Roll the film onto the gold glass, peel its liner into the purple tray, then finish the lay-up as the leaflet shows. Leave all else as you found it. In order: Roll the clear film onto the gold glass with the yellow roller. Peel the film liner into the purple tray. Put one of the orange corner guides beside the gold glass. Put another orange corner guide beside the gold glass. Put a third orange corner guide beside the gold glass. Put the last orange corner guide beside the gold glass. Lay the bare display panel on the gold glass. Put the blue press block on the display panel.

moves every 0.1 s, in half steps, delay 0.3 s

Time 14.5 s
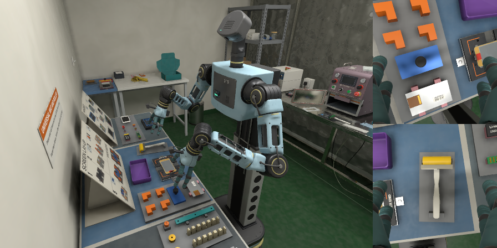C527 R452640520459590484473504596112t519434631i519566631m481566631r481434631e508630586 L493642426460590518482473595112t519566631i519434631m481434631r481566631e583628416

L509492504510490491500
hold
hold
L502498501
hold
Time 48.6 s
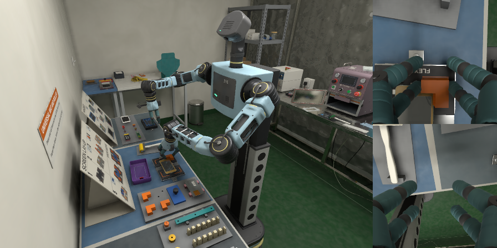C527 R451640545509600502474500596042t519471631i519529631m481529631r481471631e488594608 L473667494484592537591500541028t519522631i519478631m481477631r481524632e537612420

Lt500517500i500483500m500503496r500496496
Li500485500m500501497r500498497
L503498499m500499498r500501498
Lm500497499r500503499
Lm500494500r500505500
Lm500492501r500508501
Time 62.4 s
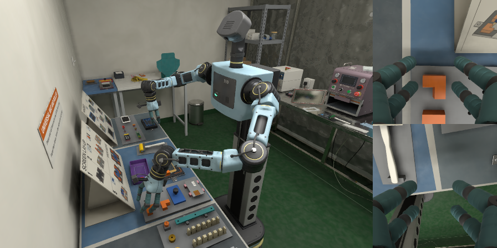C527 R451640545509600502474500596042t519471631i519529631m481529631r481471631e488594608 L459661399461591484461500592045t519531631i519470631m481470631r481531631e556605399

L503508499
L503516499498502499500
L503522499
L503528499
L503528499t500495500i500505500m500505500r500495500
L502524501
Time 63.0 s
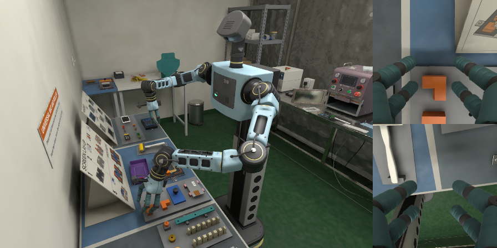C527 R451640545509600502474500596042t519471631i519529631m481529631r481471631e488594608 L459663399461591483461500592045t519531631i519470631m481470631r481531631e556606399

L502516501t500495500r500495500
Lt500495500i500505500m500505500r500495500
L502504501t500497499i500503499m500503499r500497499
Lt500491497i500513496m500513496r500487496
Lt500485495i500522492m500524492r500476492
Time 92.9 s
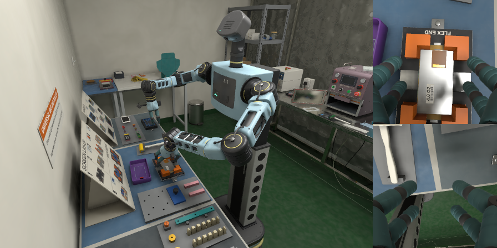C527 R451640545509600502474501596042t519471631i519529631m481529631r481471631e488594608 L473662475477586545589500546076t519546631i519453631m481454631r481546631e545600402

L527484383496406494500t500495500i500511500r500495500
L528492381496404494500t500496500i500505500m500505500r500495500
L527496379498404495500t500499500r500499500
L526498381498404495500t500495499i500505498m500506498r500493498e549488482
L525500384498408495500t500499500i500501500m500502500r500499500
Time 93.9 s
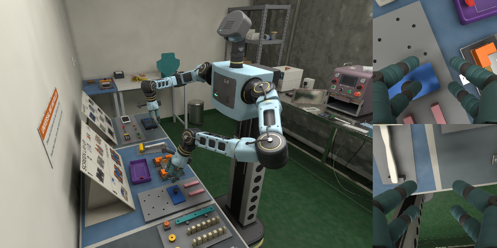C527 R451640545509600502474500596042t519471631i519529631m481529631r481471631e488594608 L482655431456590498494499600035t519525631i519474631m481475631r481526631e568593389

L505510489
hold
hold
hold
hold
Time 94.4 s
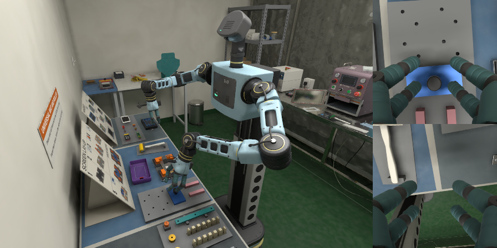C527 R451640545509600502474500596042t519471631i519529631m481529631r481471631e488594608 L484657421460591486467500595035t519526631i519475631m481474631r481526631e570593389

hold
hold
L501500503
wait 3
L502502501
L503506499
L503512499
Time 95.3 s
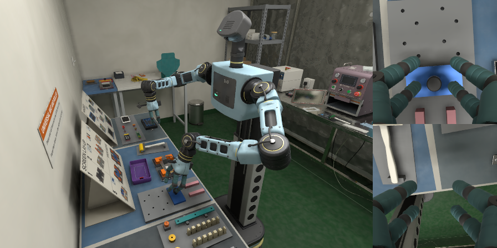C527 R451640545509600502474500596042t519471631i519529631m481529631r481471631e488594608 L484658421461591486467500594035t519526631i519475631m481474631r481526631e570594389

L504520500
L504524502
L502526501t500494500i500505500m500505500r500494500
L502520501t500498500i500501500m500502500r500498499
L503514499t500496499i500507499m500507499r500492498
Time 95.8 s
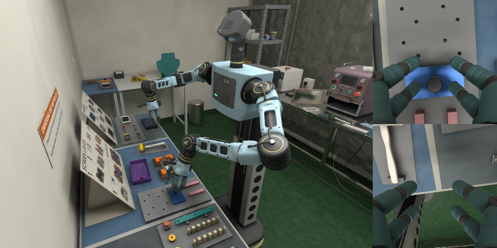C527 R451640545509600502474500596042t519471631i519529631m481529631r481471631e488594608 L484661421461591486467500594035t519526631i519475631m481474631r481526631e570595390

L503508499t500495500i500504500m500504500r500495500
Lt500496500m500504500
Lt500496501i500503501m500504501r500497501
Lt500496500i500503500r500496500
Li500504500m500499500r500501500
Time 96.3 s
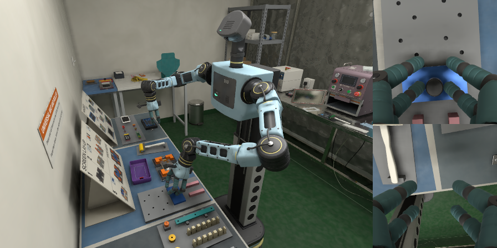C527 R451640545509600502474500596042t519471631i519529631m481529631r481471631e488594608 L484664421461591486467500594024t519520631i519480630m481480630r481519630e570596390

Lt500498499i500503499m500504499r500496499
Lt500496498i500507498m500509497r500491497
Lt500496498i500507497m500511496r500489496
Lt500496499i500507498m500511497r500489497
Lm500511497r500489497
hold
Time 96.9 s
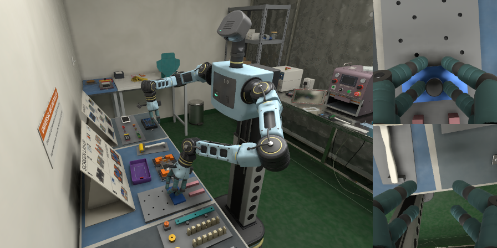C527 R451640545509600502474500596042t519471631i519529631m481529631r481471631e488594608 L484664421461591486467500594011t519514630i519486630m481481631r481517631e570596390

L502494501
L502490501t500504502i500494503m500503500r500498500
L502482501m500504500
L502474505m500505500r500497500
L497466521i500497501m500506499r500495499e487492499
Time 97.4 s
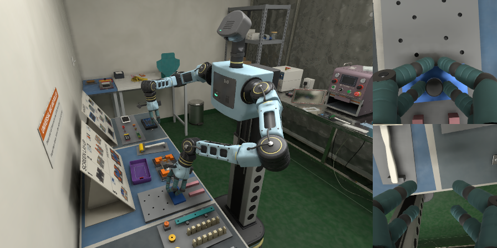C527 R451640545509600502474500596042t519471631i519529631m481529631r481471631e488594608 L484664421461591486467500594003t519511629i519492628m481482631r481517631e570596390

L491464540m500506498e472496503
L483468569m500507498r500494498e453508512
L476474594r500493498e432520525
L473482617m500508497e417532540
L469486630r500492497
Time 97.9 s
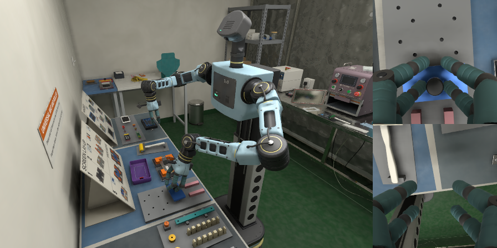C527 R451640545509600502474500596042t519471631i519529631m481529631r481471631e488594608 L484659424460591486467500594013t519515631i519486631m481482632r481518632e568595390

L467490639501502503500r500491497e410558574
L466492640m500509497e419576593
L470494638r500490497e435588609
L472496628r500490496e448586617
L477502606500500500500m500510496r500489496e460566600
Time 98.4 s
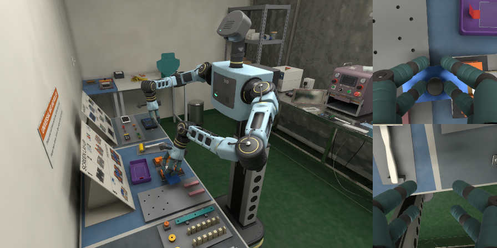C527 R451640545509600502474500596042t519471631i519529631m481529631r481471631e488594608 L477655448460591486467500595013t519515631i519485631m481482632r481518632e550604402

L484508580m500511496
L491512551r500489496
L497512527r500488496
Lm500512495
L501504503r500487495
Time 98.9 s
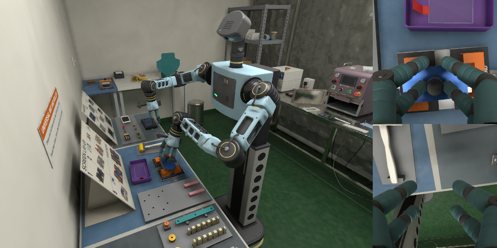C527 R451640545509600502474500596042t519471631i519529631m481529631r481471631e488594608 L472656469460591486468500595013t519515631i519485631m481482632r481518632e542616418

Lm500513495
Lr500486495
Lm500514495
Lr500485494
hold
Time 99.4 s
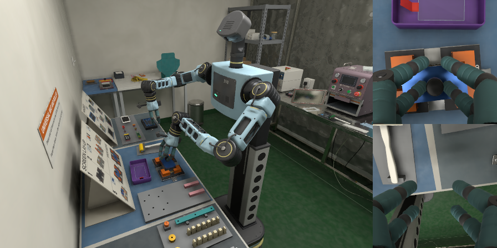C527 R451640545509600502474500596042t519471631i519529631m481529631r481471631e488594608 L471657473460591486468500595013t519515631i519485631m481483631r481518632e541617421

Lm500515495
L505498498r500484494
Lm500516494
hold
Lm500517494r500483494
hold
Lr500482493
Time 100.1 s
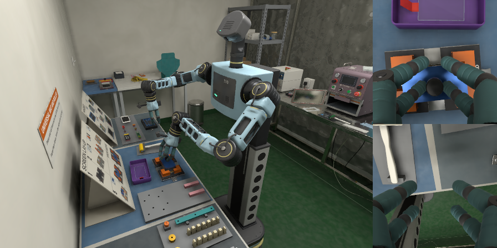C527 R451640545509600502474500596042t519471631i519529631m481529631r481471631e488594608 L471657473460591486468500595013t519515631i519485631m481482632r481517632e541617421

Lm500518493
hold
Lm500519493r500481493
L503502499502502501500r500481492e505506502
L503506499502504501500m500520492e511512505
L503512499r500480492e516516509
L503516499499504502500e514516508
L503518499m500521492
L503518499r500479491
L503514499m500521491
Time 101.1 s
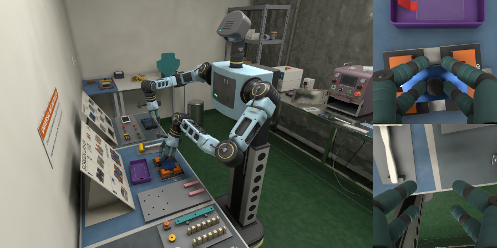C527 R451640545509600502474500596042t519471631i519529631m481529631r481471631e488594608 L471659473460591488469499595013t519515631i519485631m481483632r481517632e542618422

L503508499m500522491
L503504499r500478491
Lm500522490r500478490
hold
Lm500523490r500477490
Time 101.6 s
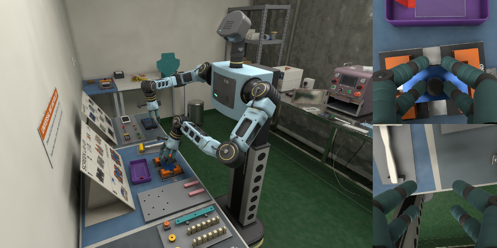C527 R451640545509600502474500596042t519471631i519529631m481529631r481471631e488594608 L471662473459590487470500595013t519515631i519485631m481483632r481517632e544620422

hold
Lm500523489
Lt500512500i500488500m500511492r500488492
Lt500517500i500483500m500505494r500495494
Lm500502494r500498494
Lm500500496r500500496
Lm500498498r500502498
Lm500496500r500504500
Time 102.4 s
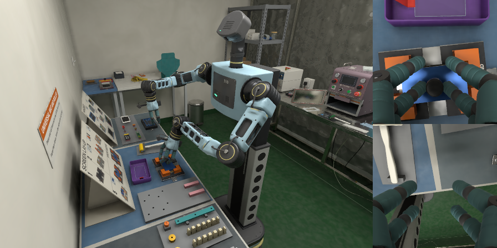C527 R451640545509600502474500596042t519471631i519529631m481529631r481471631e488594608 L471662473459590487470500596036t519527631i519474631m481482629r481518629e544620422

Lm500494502r500506502
Lm500491503r500509503
L503496499m500491503r500509503
L503492499m500493503r500507503
L503484497
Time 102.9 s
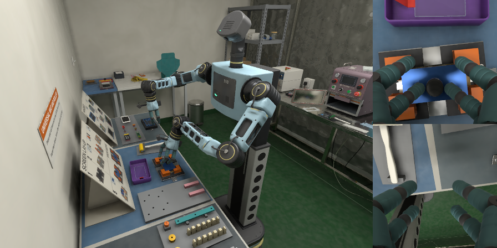C527 R451640545509600502474500596042t519471631i519529631m481529631r481471631e488594608 L471662473459590487470500596047t519532631i519468631m481477628r481523628e544620422

L507476494
L514466484500502500500m500499500r500501500
L522456470500506500500
L535450450500510500500
L550448432501514498500e547474429
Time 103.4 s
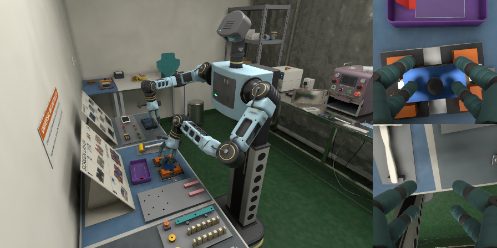C527 R451640545509600502474500596042t519471631i519529631m481529631r481471631e488594608 L471660472459590487470500596047t519532631i519468631m481469631r481531631e544620422

L561450416501516498500e564466415
L570450406501518498500e578458408
L572452401500520500500e591450409
L572452401498520499500e600442413
L567456407498518499500
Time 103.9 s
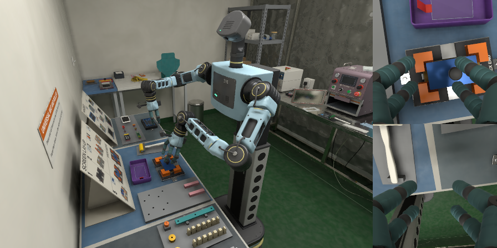C527 R451640545509600502474501596042t519471631i519529631m481529631r481471631e488594608 L478651463458590491477499597047t519532631i519468631m481469631r481531631e551616412

L562460418499516497500
L548468436499512497500
L535478454501510498500
L521486472
hold
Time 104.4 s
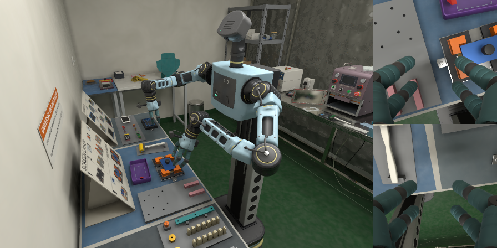C527 R451640545509600502474500597042t519471631i519529631m481529631r481471631e488594608 L492641443457590496490500600047t519532631i519468631m481469631r481531631e572603393

hold
hold
hold
hold
hold
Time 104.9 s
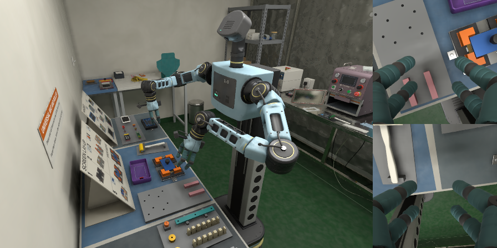C527 R451640545509600502474500596042t519471631i519529631m481529631r481471631e488594608 L495639438458591498494499600047t519532631i519468631m481469631r481531631e577600391

hold
L502502501
hold
hold
hold
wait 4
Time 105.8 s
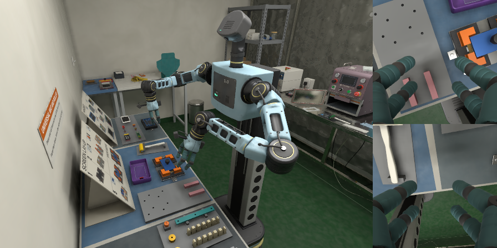C527 R451640545509600502474500596042t519471631i519529631m481529631r481471631e488594608 L495639439458591498494499600047t519532631i519468631m481469631r481531631e577600391

hold
hold
hold
hold
hold
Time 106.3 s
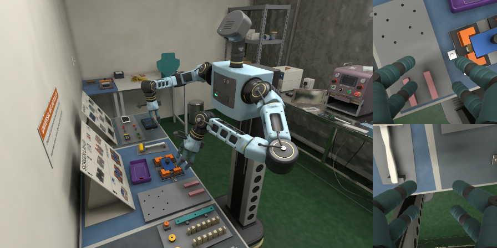C527 R451640545509600502474500596042t519471631i519529631m481529631r481471631e488594608 L495639439458591498494499600047t519532631i519468631m481469631r481531631e577600391

done
